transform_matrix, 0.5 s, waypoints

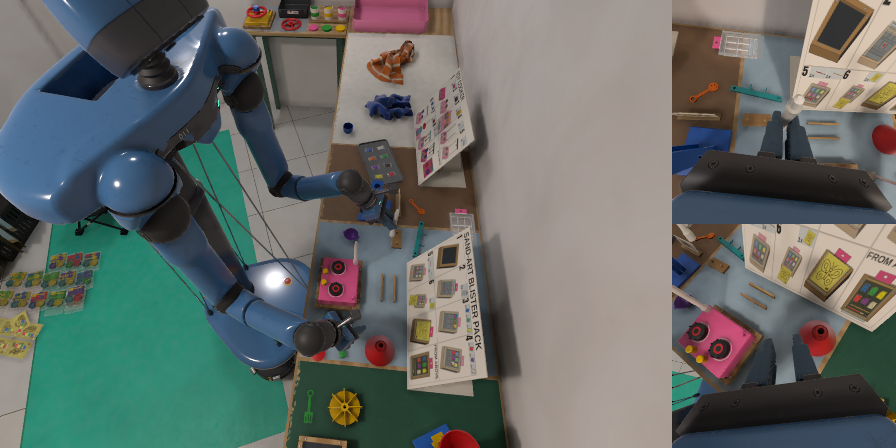R 514 -196 152, 40 51 -76, 78 -62 0, 26. L 549 141 193, 63 2 -78, 4 -100 0, 11. Base. Camera 571 -525 1191, -17 52 -84, 96 26 -3
right matrix: 0.472 0.784 0.402 0.514 0.595 -0.620 0.511 -0.196 0.650 -0.002 -0.760 0.152; gripper: 0.026
left matrix: 0.777 0.038 0.628 0.549 0.029 -0.999 0.024 0.141 0.628 -0.001 -0.778 0.193; gripper: 0.011
base: 0.000 0.000 0.000

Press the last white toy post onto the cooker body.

right matrix: 0.471 0.787 0.398 0.514 0.600 -0.616 0.510 -0.196 0.647 -0.002 -0.763 0.152
left matrix: 0.768 -0.178 0.616 0.493 -0.136 -0.984 -0.114 0.043 0.626 0.004 -0.780 0.233; gripper: 0.000
base: 0.000 -0.001 0.000
